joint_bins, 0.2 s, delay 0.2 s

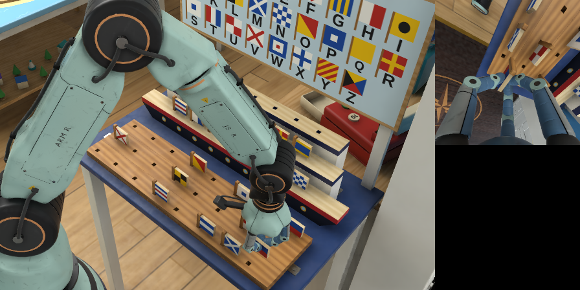R joints 42 18 121 22 34 -59, 303 -258 863, 8 5 -100, 100 0 8, 3, tips 0 -13 145, 5 5 143, -6 5 143. Torso joints 214. Base. Camera -236 -592 1733, 55 47 -69, 67 -74 2

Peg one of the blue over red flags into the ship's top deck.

107 122 122 119 135 158 9 128 128 128 128 128 128 128 128 128 128 128 128 128
